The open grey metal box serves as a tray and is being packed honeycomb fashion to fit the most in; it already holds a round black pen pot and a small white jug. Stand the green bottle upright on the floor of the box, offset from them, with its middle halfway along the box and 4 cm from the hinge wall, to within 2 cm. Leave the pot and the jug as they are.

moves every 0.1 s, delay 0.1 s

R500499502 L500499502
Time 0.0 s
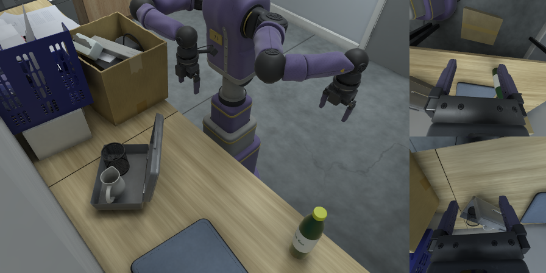C549 R487675459500600500567500425068e450627501 L597670423500600500567500425068e542622418

R498499504 L498500494498498501500
R496500506 L494501482496494502500
R493500509 L489501469494490503500
R491499511 L486501460491487503500
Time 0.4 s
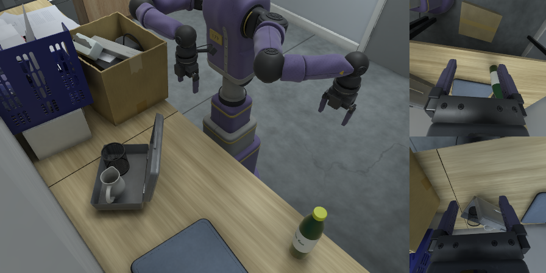C549 R487675460500600500567500425068e449627502 L596670419499600498570499428068e542622419

R491499512 L484501455490486504500
R490500512 L484500453490485505500
R489500513 L485500453490485505500
R489499514 L485500453490485504500
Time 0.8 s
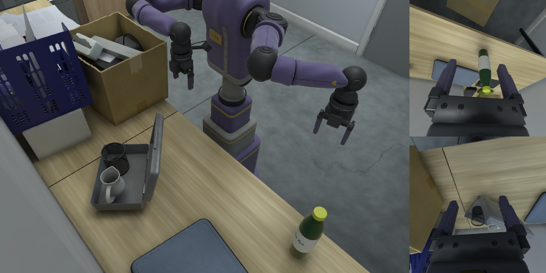C549 R482675464500600500567500426068e446627507 L589671399494599484583496445068e538621419

R489499515 L484500453489485504500
R488500515 L484500453489485504500
R488500514 L485501453489485504500
R489499513 L486502453489485504500
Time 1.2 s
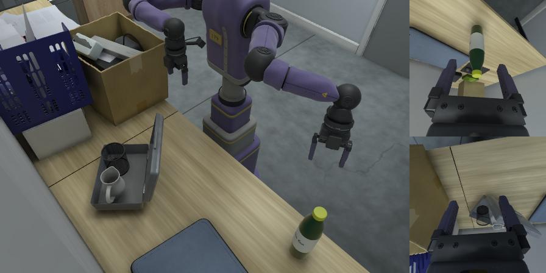C549 R477676471500600500567500425068e442628514 L581672376494594467595495468068e536622420

R490499513 L488504456490486504500
R491500512 L490505460491487504500
R492500511 L492505468492489503500
R493499509 L494506478493492502500
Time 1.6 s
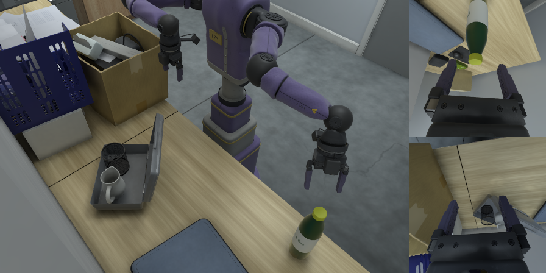C549 R473675475500600500567500425068e440628521 L575674359496590456599498486068e538625419

R495499507 L496504488496496502500
L499500496498498501500
hold
L501499502
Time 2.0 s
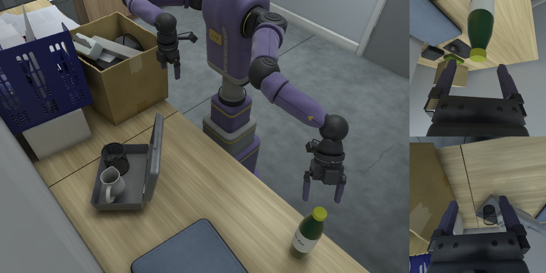C549 R471675478500600500567500425068e439628524 L573676351497587450600500495068e539628418

hold
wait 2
R500499503 L500498504
hold
hold
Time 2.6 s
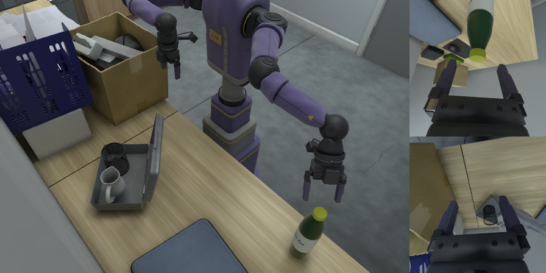C549 R471675478500600500567500425068e439628524 L574676352497587450600500495068e539628418

hold
L500508496
L500517489500500500488
L500520486
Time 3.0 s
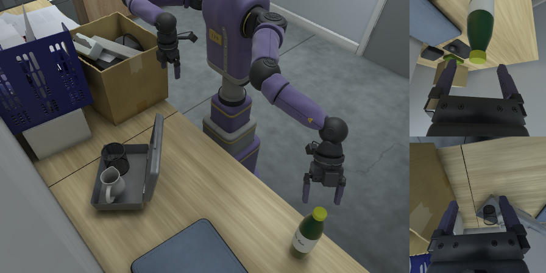C549 R471675478500600500567500425068e439628524 L573678350497587450600500495068e540629418

L500519487500500499480
L500515491
L499509496
L499503499
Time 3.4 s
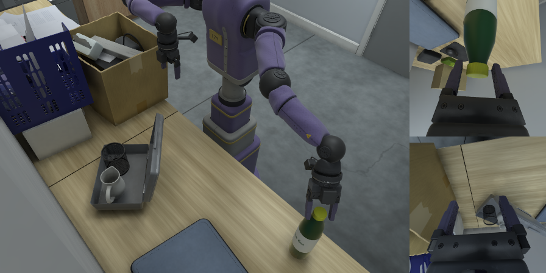C549 R471675478500600500567500425068e439628524 L573686344498587450600499495048e547636417

hold
L500499503
L500499503500501500460
L500499503500501500460
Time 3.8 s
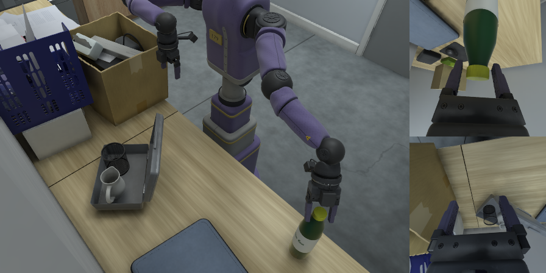C549 R471675478500600500567500425068e439628525 L573687344498587450600499494048e549637417

L500498503500500500460
L499498503499500500460
L499498503499500500490
L500498503500500500490
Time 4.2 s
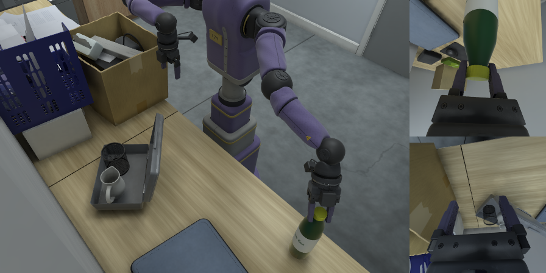C549 R471675478500600500567500425068e439628524 L573687344498587450600499494034e549637417

L500498503500500501490
hold
hold
hold
hold
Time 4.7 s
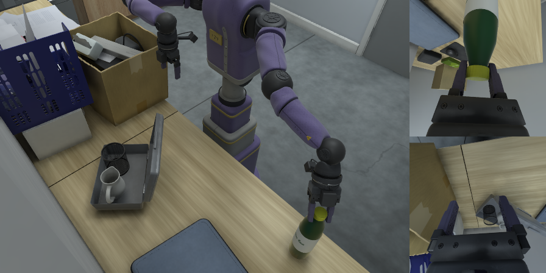C549 R471675478500600500567500425068e439628525 L573687344497587450600500494034e549637417

hold
hold
L499498504
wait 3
L498489504
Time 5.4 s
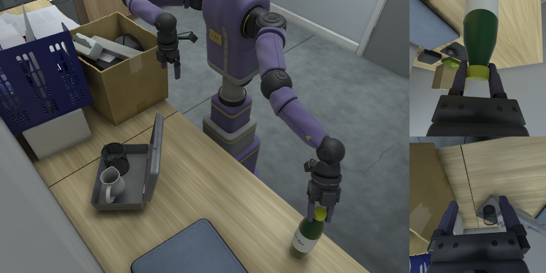C549 R471675478500600500567500425068e439628525 L573687344497587450600500494034e548636417

L496481505
L492472507
L485465510499502499500
L476460514499505499500
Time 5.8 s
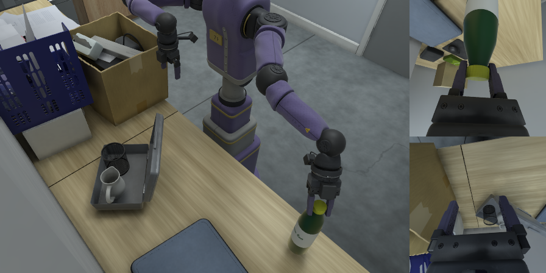C549 R471675478500600500567500425068e439628525 L571679345497587450600500494034e545632417

L469459516500509500500
L465460518500511500500
L463462519500511500500
L460464519500511500500
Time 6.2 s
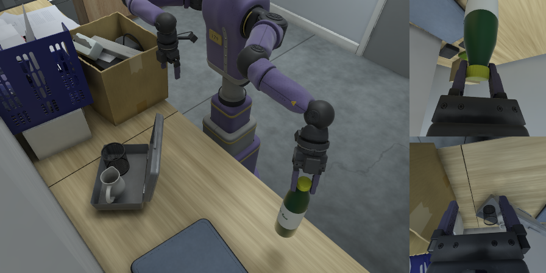C549 R471675478500600500567500425068e439628525 L557662352491587451598500480034e532621421

L459466520500511500500
L458468520499512500500
L457469520499512499500
L456471521500511500500
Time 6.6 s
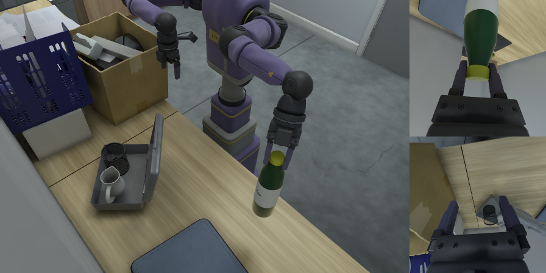C549 R471675478500600500567500425068e439628524 L541650359483587453594500466034e520612430

L456472522500511500500
L455474522500511500500
L454475522499512500500
L454476522499512500500
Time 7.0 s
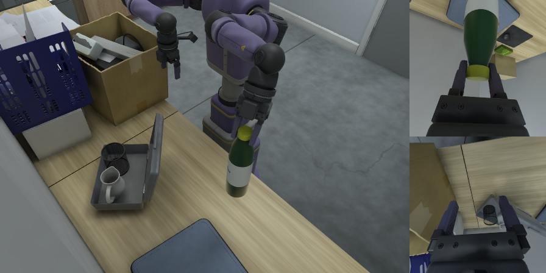C549 R471675478500600500567500425068e439628524 L520637369475587457586500449034e511607440

L454477523499511500500
L453479523500511499500
L452481523500512500500
L452483524499512500500
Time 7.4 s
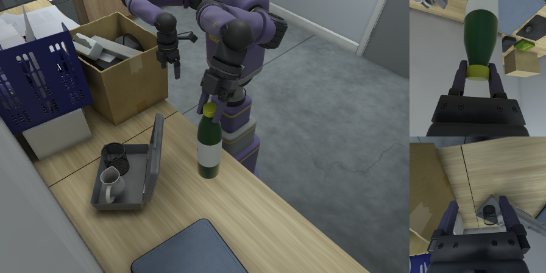C549 R471675478500600500567500425068e439628524 L499628379468587462577500436034e506605449

L451484524499511500500
L451486524499511500500
L451489524499512500500
L451493525500512500500
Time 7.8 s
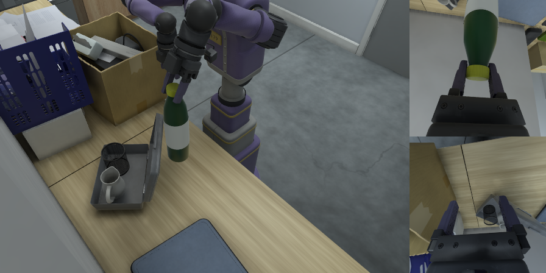C549 R470675478500600500567500425068e439628524 L478622389462587467565499424034e503604456

L451496525500511500500
L451501524499511500500
L452506524499512501500
L455514524500512501500
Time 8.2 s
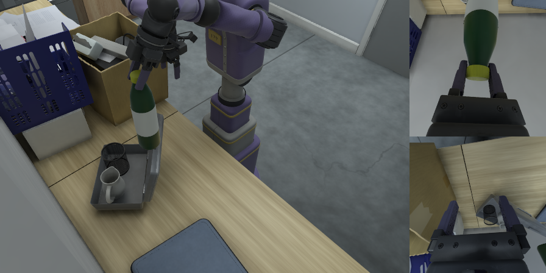C549 R470675478500600500567500425068e439628524 L456622399458587474551499414034e502605457

L458523522500511500500
L465532520500511500500
L474538517501511501500
L487533512500509501500
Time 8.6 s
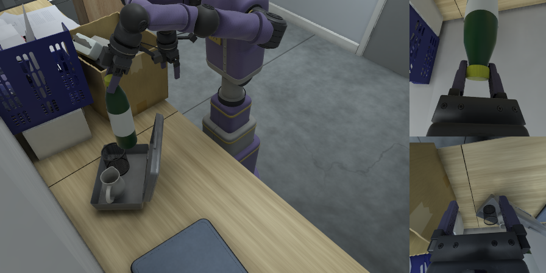C549 R470675478500600500567500425068e439628524 L438634408454587481536499407034e501610452

L497524507500506501500
L501519506500504500500
L503518504500504500500e499505498
L503520503501504500500e503499498
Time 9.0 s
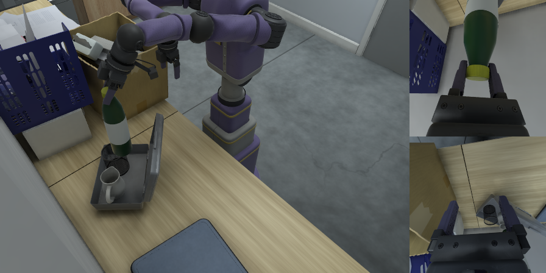C549 R470675478500600500567500425068e439628524 L434644410452587485529499404034e498616455

L503522504501505500500e503498497
L505520504500505500500e501500497
L506514504501504500500e502503496
L505506504e502503493
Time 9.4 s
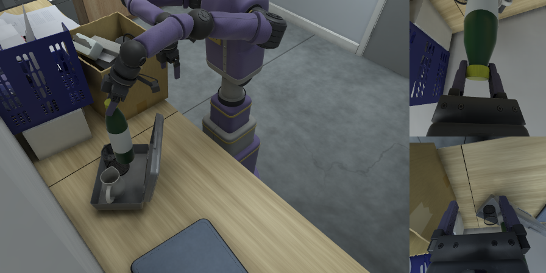C549 R470675478500600500567500425068e439628524 L434655410452587488521499402034e498615456

hold
hold
hold
hold
L504500501
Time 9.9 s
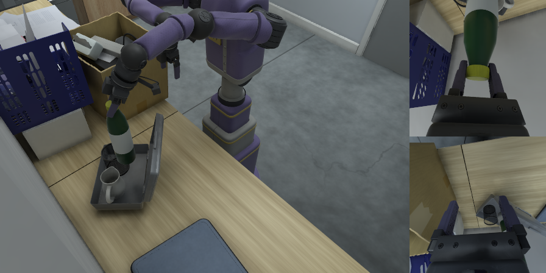C549 R470675478500600500567500425068e439628524 L434656411452587490520500402034e498615456

L506507501
L507516501499500500500e499504498
L506526501e498509494
L504534502e498516493
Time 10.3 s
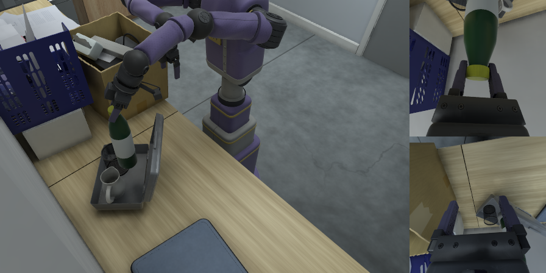C549 R470675478500600500567500425068e439628524 L435662410452587488520498402034e498615457

L504537502e498519491
L504535502
L504529502
L504523503
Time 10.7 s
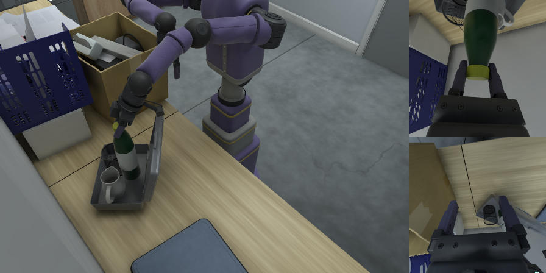C549 R470675478500600500567500425068e439628524 L435679410452587489520498402034e496621455

L504516503
L504510502
L504505502
L504502502
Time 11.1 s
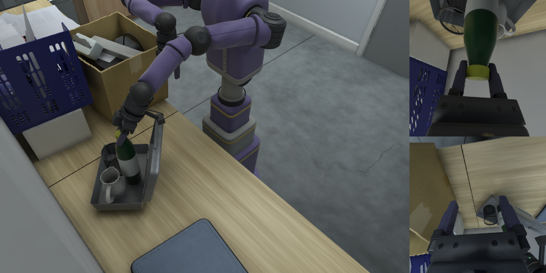C549 R470675478500600500567500425068e439628524 L435686410452587489520499402034e496627454

hold
hold
hold
L503498502500500500500
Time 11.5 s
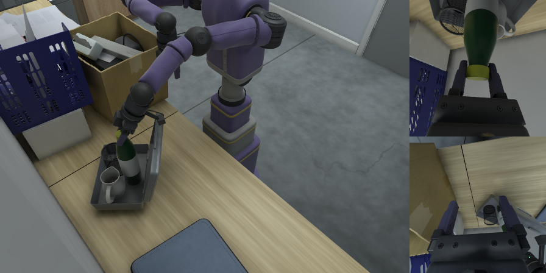C549 R470675478500600500567500425068e439628524 L435686410451587489520499402034e496627454

hold
hold
hold
L504498502
hold
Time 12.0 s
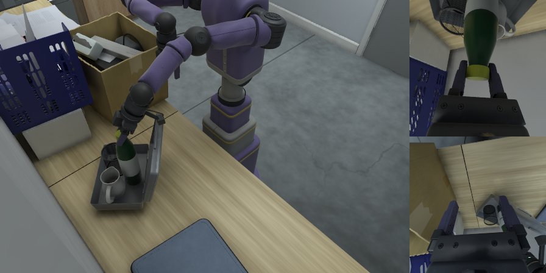C549 R470675478500600500567500425068e439628524 L435686410452587489520499402034e496627454

hold
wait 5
L504499502500500500518
hold
hold
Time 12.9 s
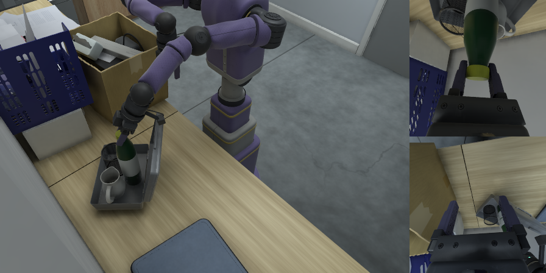C549 R470675478500600500567500425068e439628524 L435686410452587489520499402034e496627454

hold
L503498501500500500516
L504492501
L504483502
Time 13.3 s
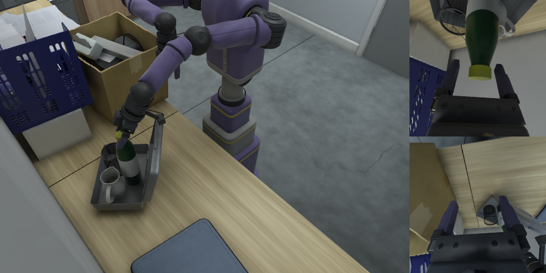C549 R470675478500600500567500425068e439628524 L435686410452587489520499402066e496627454

L505472503
L506464502
L506463502e505481499
L506465502
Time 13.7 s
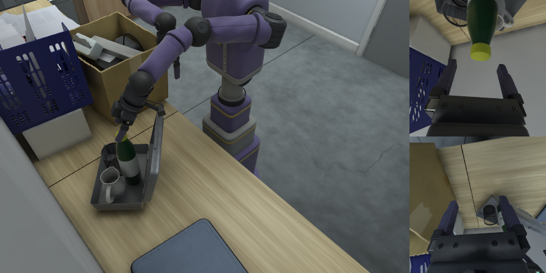C549 R470675478500600500567500425068e439628524 L436677410452587489520499402068e496620456

L506472502
L504480502
L503489501
L503496501
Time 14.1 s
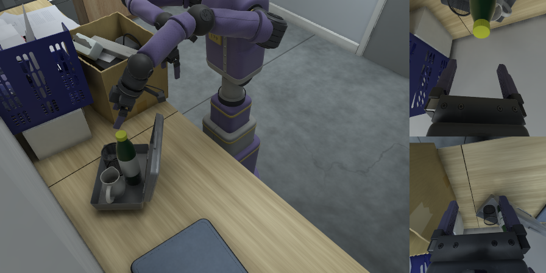C549 R470675478500600500567500425068e439628524 L437663411452587489520499402068e498613457

hold
hold
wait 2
L504500500
L506501500
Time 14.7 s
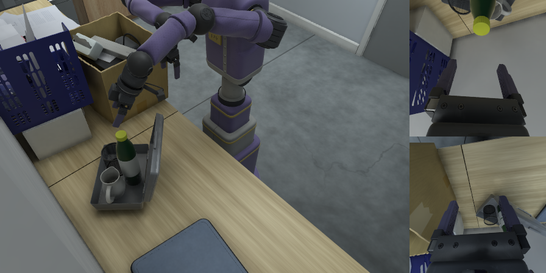C549 R470675478500600500567500425068e439628524 L437662410452587489520499402068e498612457

hold
hold
L503499501
hold
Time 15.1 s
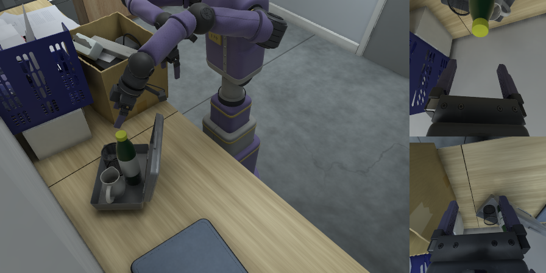C549 R470675478500600500567500425068e439628524 L438662410452587489520499402068e498612458

hold
hold
hold
hold
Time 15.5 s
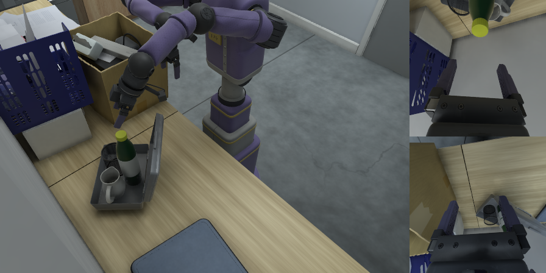C549 R470675478500600500567500425068e439628524 L438662410452587489520499402068e498612458

hold
hold
hold
hold
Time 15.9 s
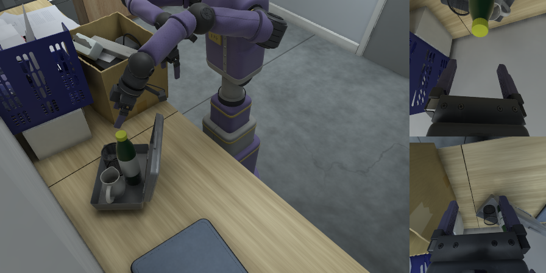C549 R470675478500600500567500425068e439628524 L438662410452587489520499402068e498612458

done
